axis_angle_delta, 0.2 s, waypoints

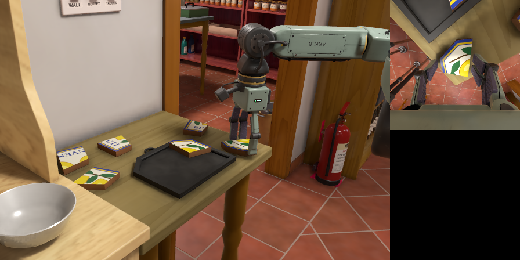R 585 -97 27, 0 0 -100, 86 -52 0, 75. Base. Camera 152 592 409, 60 -69 -41, -74 -67 4

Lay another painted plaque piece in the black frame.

position: 0.0 0.0 -0.2; rotation: 0.41 -0.75 -0.53 0.1; gripper: 3.5
base: 0.0 0.0 0.0
